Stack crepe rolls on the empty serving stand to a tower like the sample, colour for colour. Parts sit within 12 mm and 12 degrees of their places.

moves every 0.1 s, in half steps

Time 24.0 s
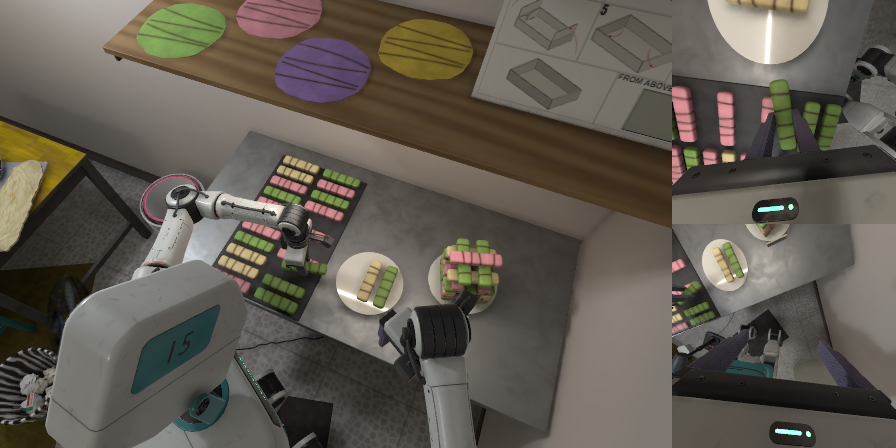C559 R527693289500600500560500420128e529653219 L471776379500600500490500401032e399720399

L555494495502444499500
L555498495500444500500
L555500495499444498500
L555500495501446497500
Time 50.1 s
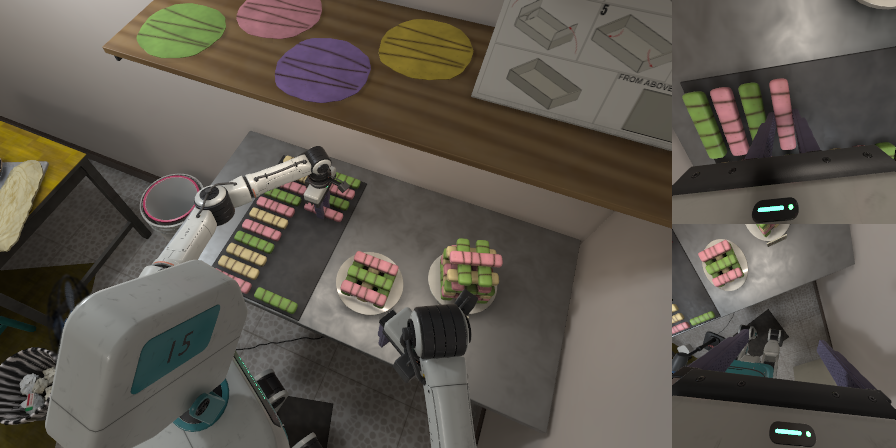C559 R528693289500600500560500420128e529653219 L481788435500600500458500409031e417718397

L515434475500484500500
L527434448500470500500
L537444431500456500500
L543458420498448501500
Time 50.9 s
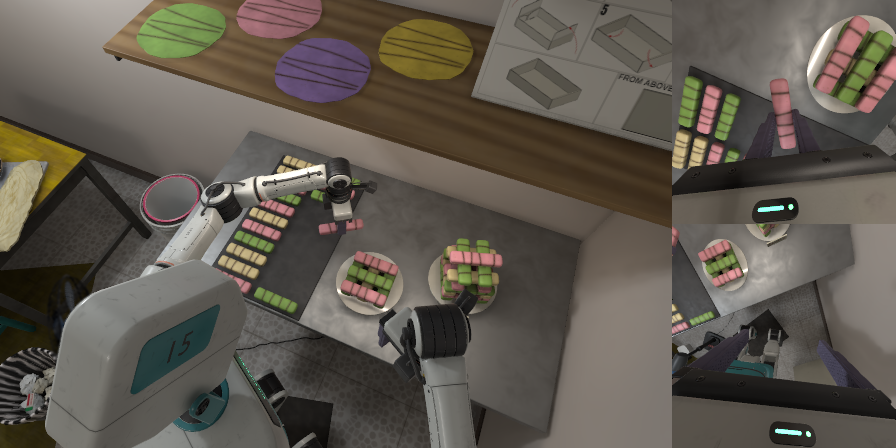C559 R527693289500600500560500420128e529653219 L497769406500600501521501402031e424714396

L548496410497442499500
L548498410498444501500
L547500411500444500500e550504474
L547502415500444500500
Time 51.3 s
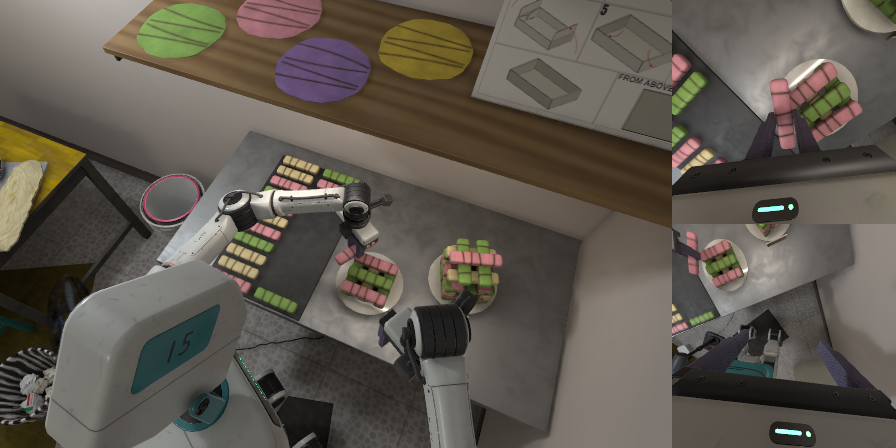C559 R528693289500600500560500420128e529653219 L508768386500600500560501420031e435716391

L541502429499444498500
L532504441499444498500
L522506456497450499500
L514508473498462501500
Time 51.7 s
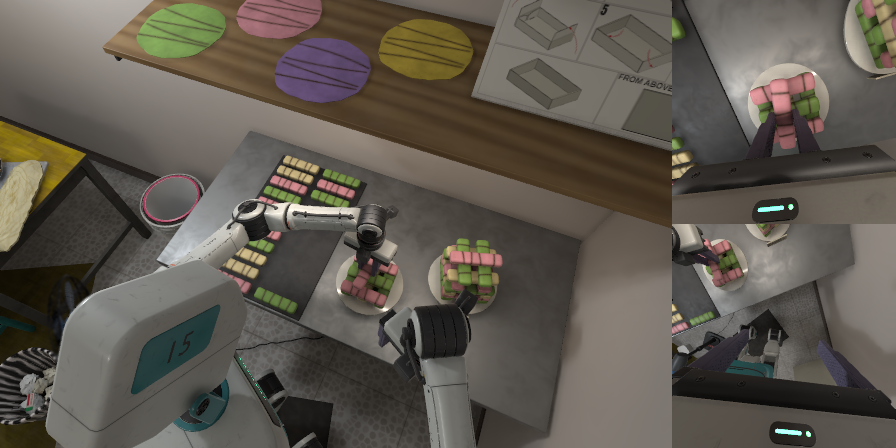C559 R528693289500600500560500420128e529653219 L516769373500600500587500451031e443718385

L506512487500478500500
L502516496
L500512500
hold
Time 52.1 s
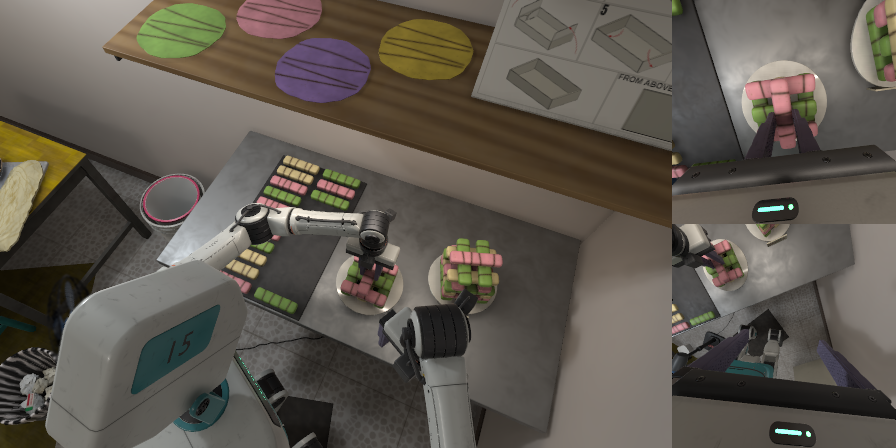C559 R527693289500600500560500420128e529653219 L516772371500600500591500460031e444720384

hold
hold
L501510502
L501520502
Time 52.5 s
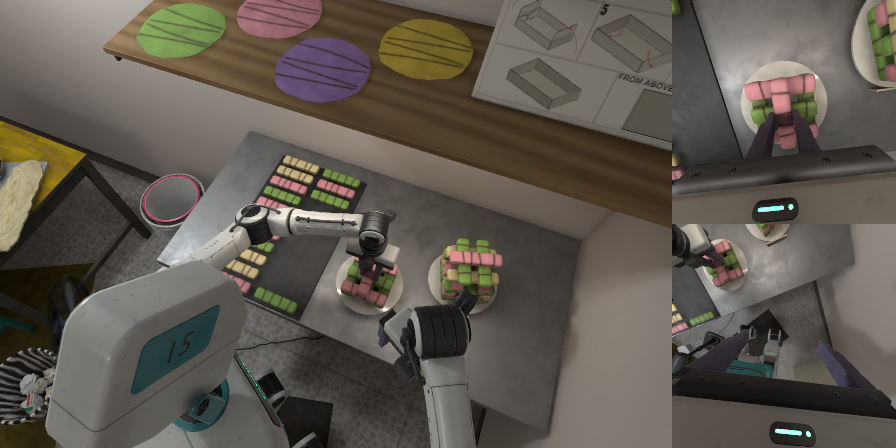C559 R527693289500600500560500420128e529653219 L517773371500600500591500459031e444720384

L500518500
L500510500500500500505
hold
hold
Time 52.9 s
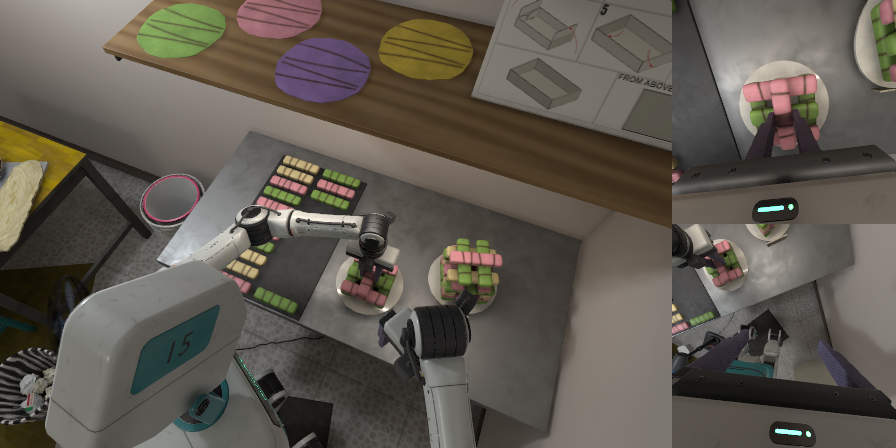C559 R527693289500600500560500420128e529653219 L517775371500600500591500459031e444721383

hold
hold
hold
L500494500
L500474500
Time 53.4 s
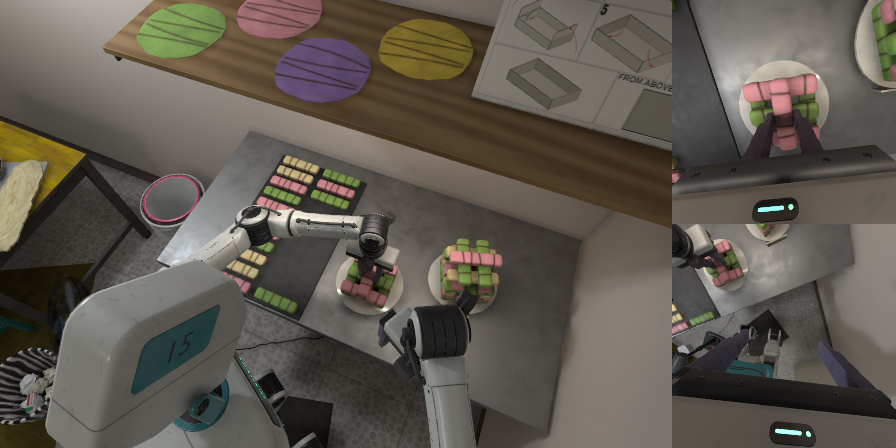C559 R528693289500600500560500420128e529653219 L517775371500600500591500459036e444721383

L494454501
L466450509500504500500e473466528
L432458520500510500500e439454551
L411474526500520500500e415462556
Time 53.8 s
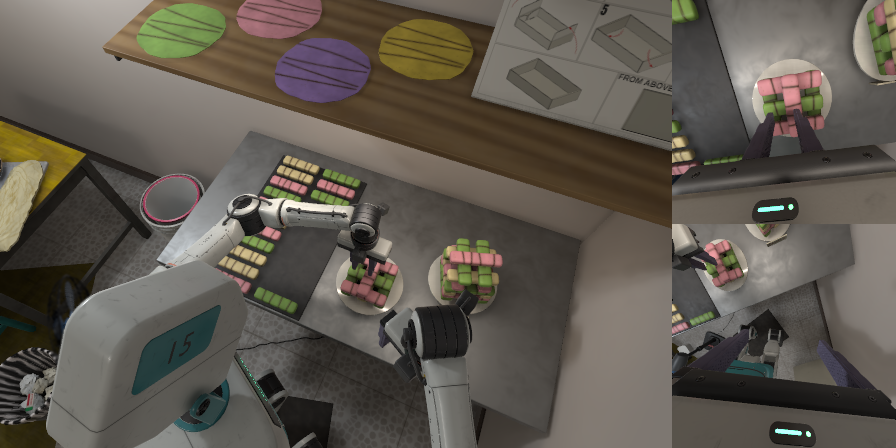C559 R528693289500600500560500420128e529653219 L509765373500600500590500456036e437714389

L401490525500530500500e410482548
L399498526498542501500
L397500527499550503500
L397504527499554503500
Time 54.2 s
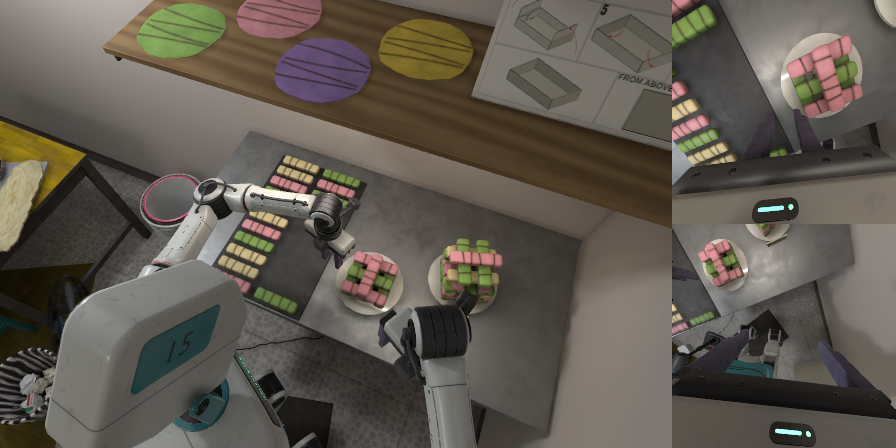C559 R528693289500600500560500420128e529653219 L487764379501600500573500432036e416712398

L397506527499556503500
L397512527499556503500
L399516526499554503500
L402520527498552501500
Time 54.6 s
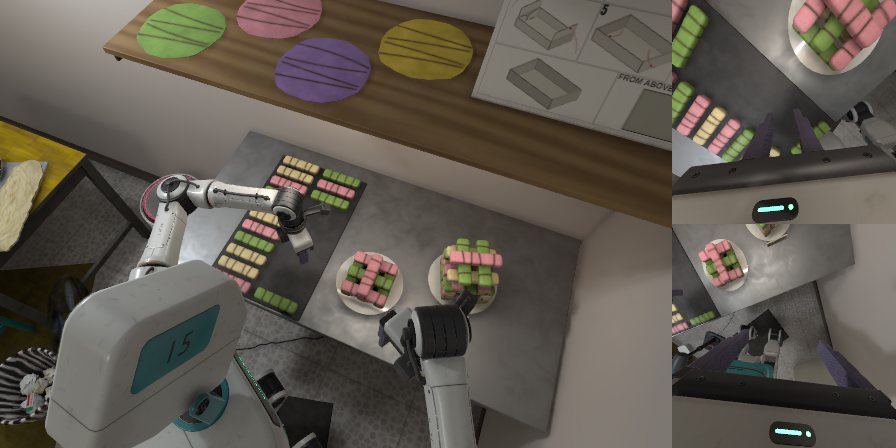C559 R527693289500600500560500420128e529653219 L465766385500600500539500408036e392712400

L402524527500554500500
L401526525501554502500
L402524527501554502500
L404524527498554501500
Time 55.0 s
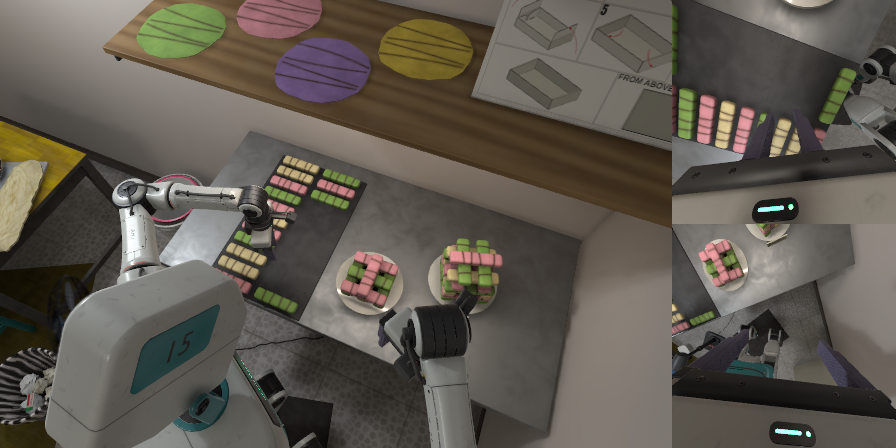C559 R527693289500600500560500420128e529653219 L443771391501600500499500400036e368708395

L410522524498552501500
L422520522501544502500
L438520517501536502500
L456518513500524500500
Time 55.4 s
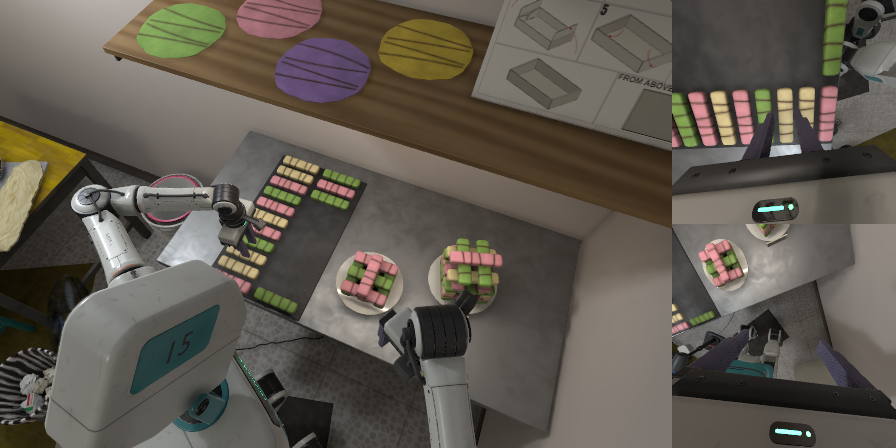C559 R527693289500600500560500420128e529653219 L425776395500600500465500406036e351701386

L472516508500514500500
L486518504
L497518502
L500510500
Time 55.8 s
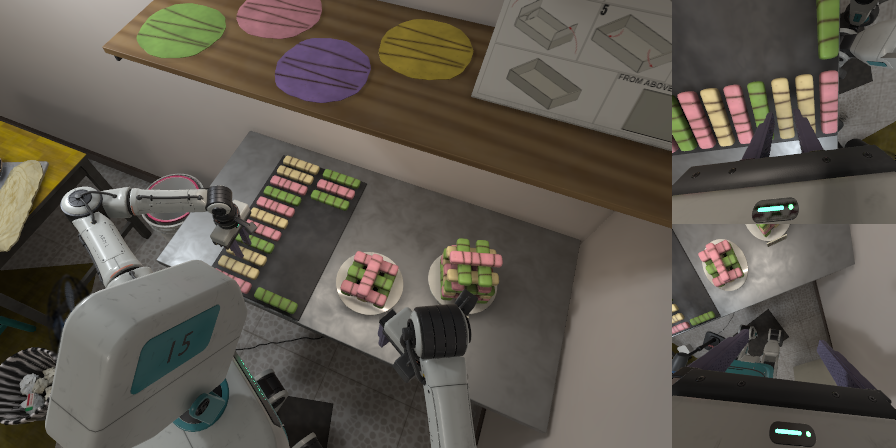C559 R528693289500600500560500420128e529653219 L422780397500600500459500409036e349699384

hold
hold
L499520503500502500500
L499538505
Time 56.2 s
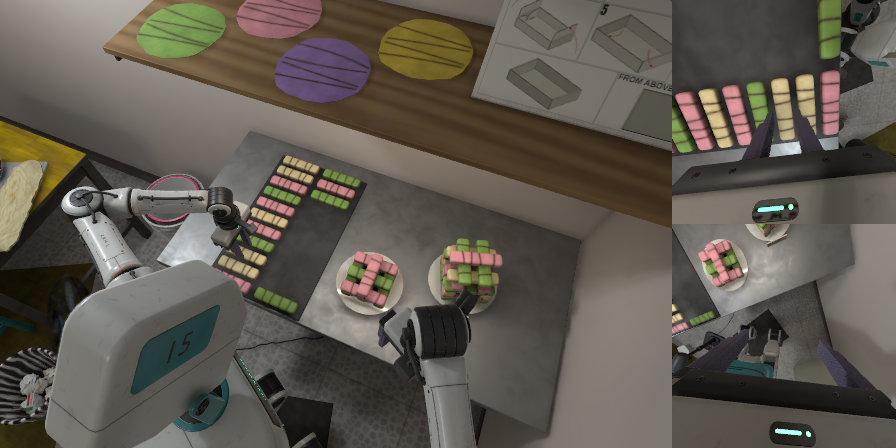C559 R527693289500600500560500420128e529653219 L422782397500600500459500409036e349699384

L498538504500502500500
L498530501500502500495
L500522500
L502516499
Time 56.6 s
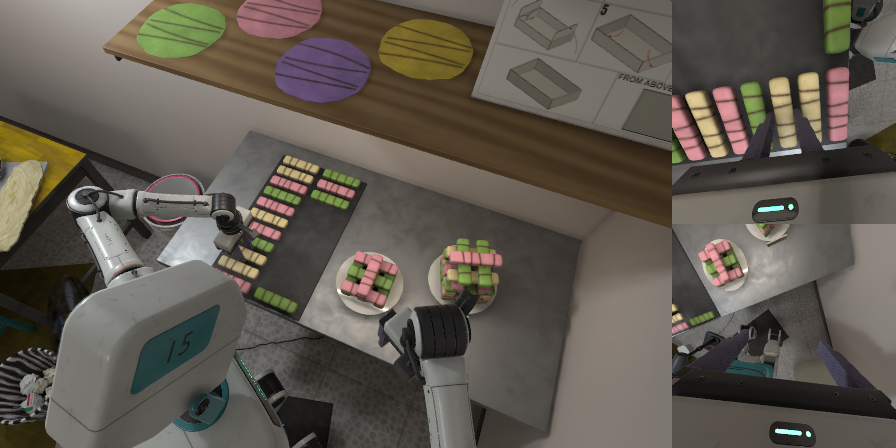C559 R527693289500600500560500420128e529653219 L421789397500600500458500409036e350700385

hold
L500506500
hold
hold
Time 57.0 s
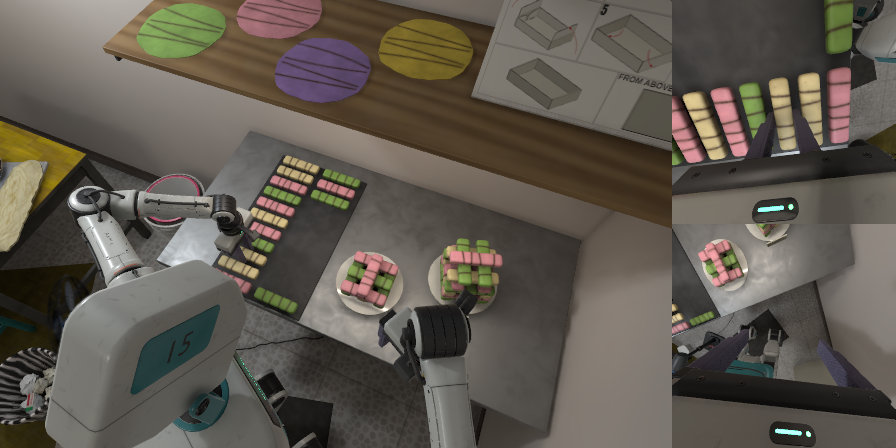C559 R528693289500600500560500420128e529653219 L421790397500600500458500409032e351700385

hold
L500476500
L504450500500498500500
L532440490500494500500
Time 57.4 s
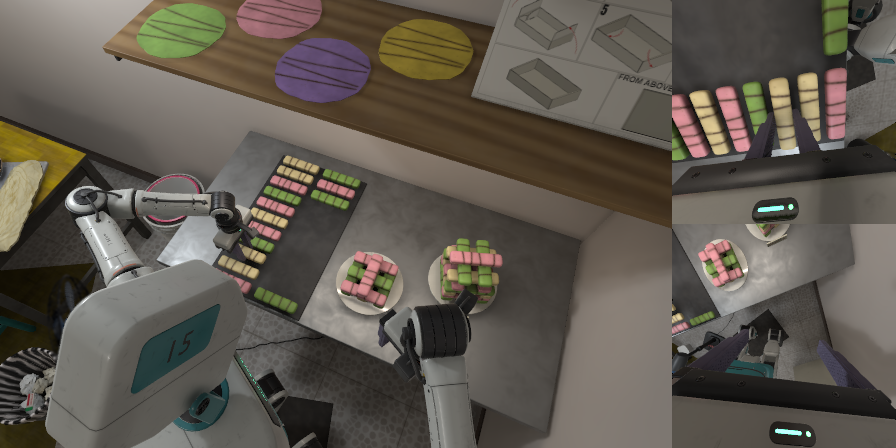C559 R527693289500600500560500420128e529653219 L422785397500600500458500409032e350700384

L561444482500490500500
L584454477500484500500
L594464474500474500500
L599470470500464500500
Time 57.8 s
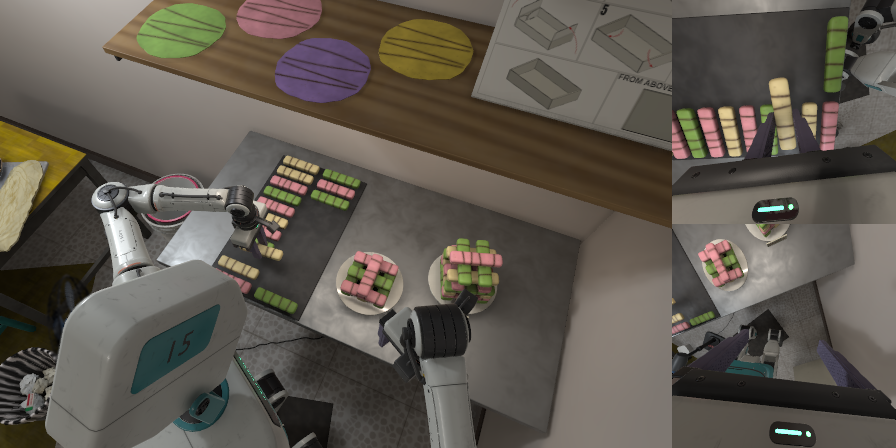C559 R528693289500600500560500420128e529653219 L439774392500600500471500404032e363707393

L599474470500456500500e607530538
L599474470500452500500e609520530
L599474470500452500500e613516521
L601478469500452500500e612514512
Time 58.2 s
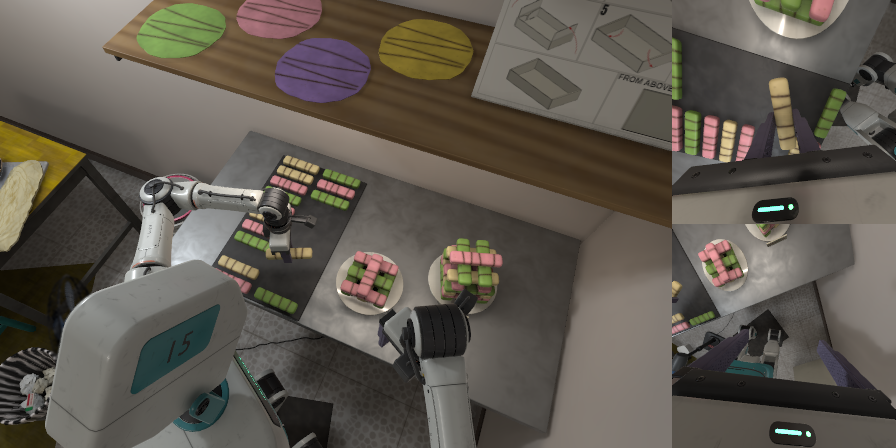C559 R527693289500600500560500420128e529653219 L461769386499600500505500400032e388712400

L602482471502452499500
L602488471501452497500
L601492469499452498500
L601496469499452498500
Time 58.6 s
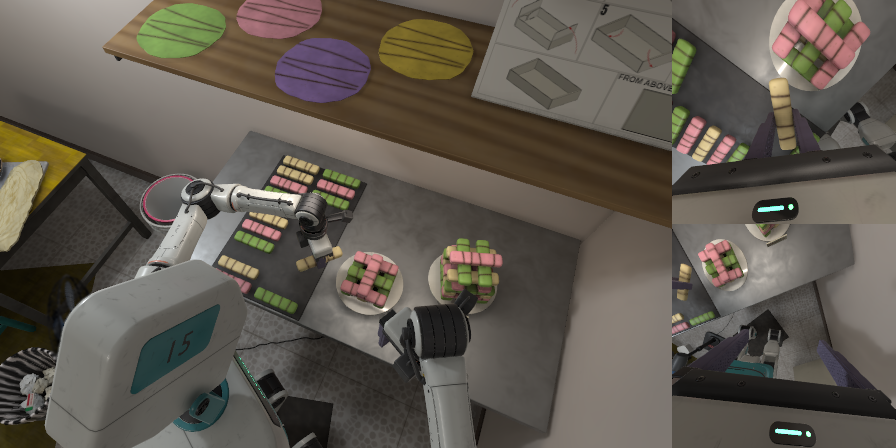C559 R528693289500600500560500420128e529653219 L480766380500600500537500407032e413714399

L602500468502452499500
L603502470502452499500
L602502471501454497500
L599502470501454497500
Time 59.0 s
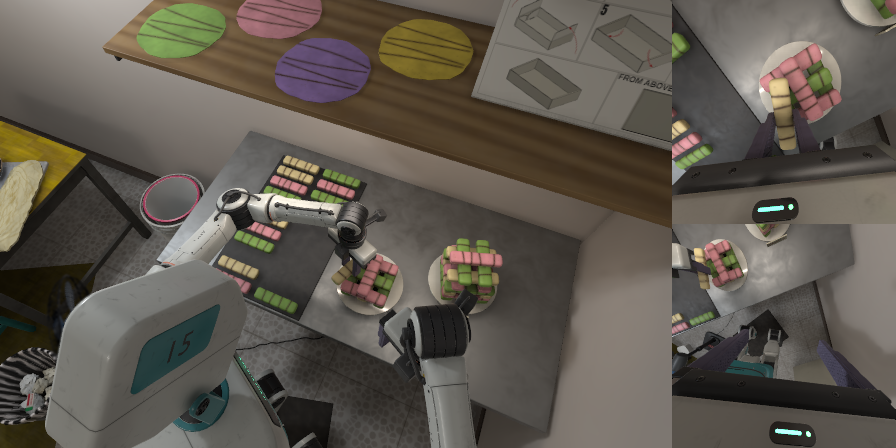C559 R528693289500600500560500420128e529653219 L503766373499600500568501427032e435715390

L596502473501454497500e581484449
L582504476501460497500
L566504481501468497500
L547508488501478497500
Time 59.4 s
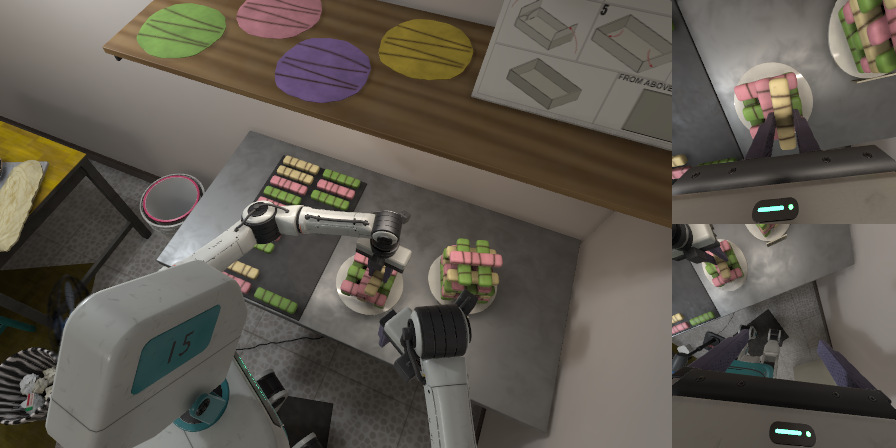C559 R528693289500600500560500420128e529653219 L522766367499600500588501452032e451712379

L531510493501488497500
L515514498
L505516501
L501512502
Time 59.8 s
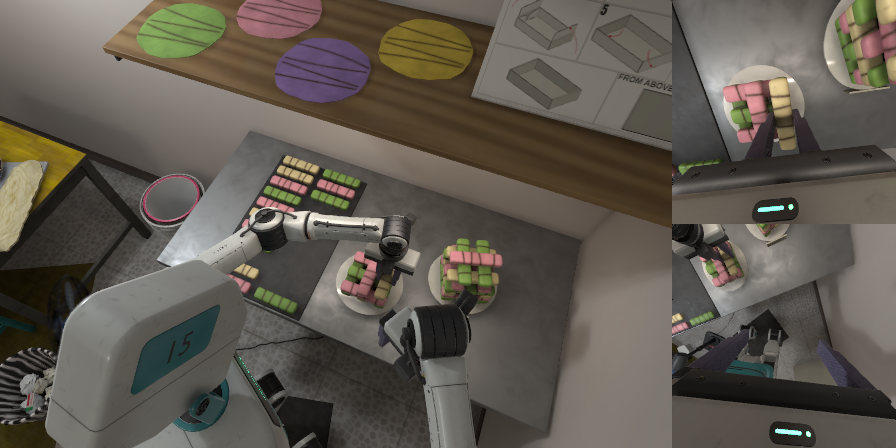C559 R528693289500600500560500420128e529653219 L528769366500600500591500459032e454713376

hold
hold
hold
L499516498
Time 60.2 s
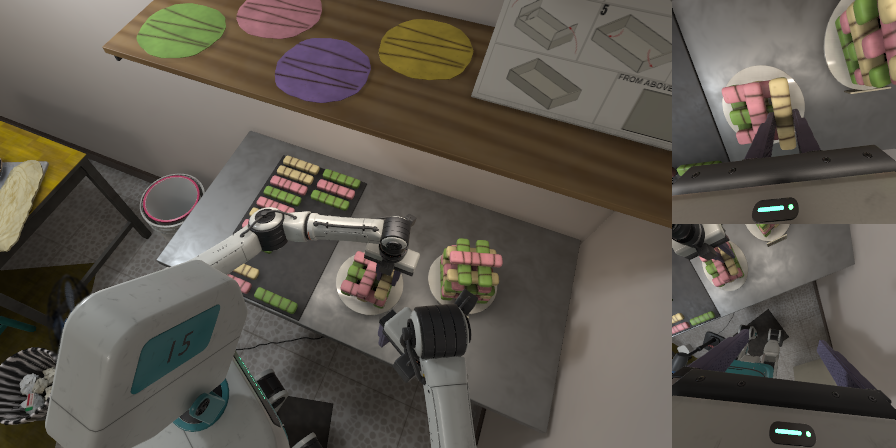C559 R528693289500600500560500420128e529653219 L528770366500600500591500459032e454713376

L498532497
L499528498
L500516500500498500504
hold
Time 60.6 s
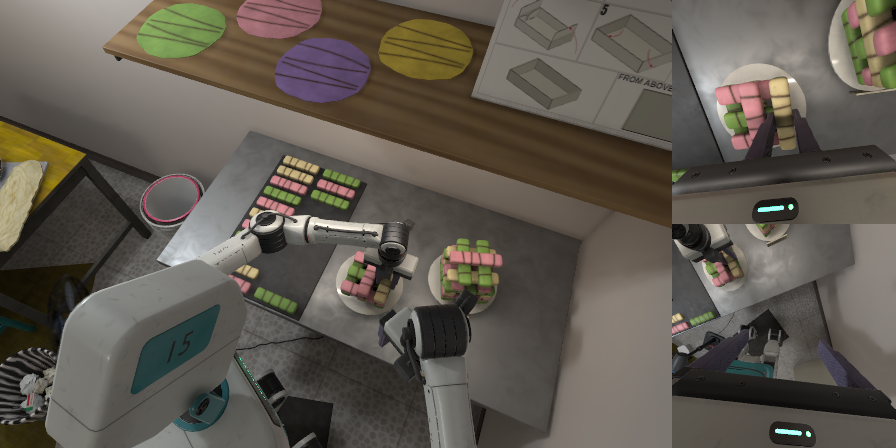C559 R528693289500600500560500420128e529653219 L528776366500600500592500460032e454716376

L500500500500500500500
hold
L500496500
L500476500
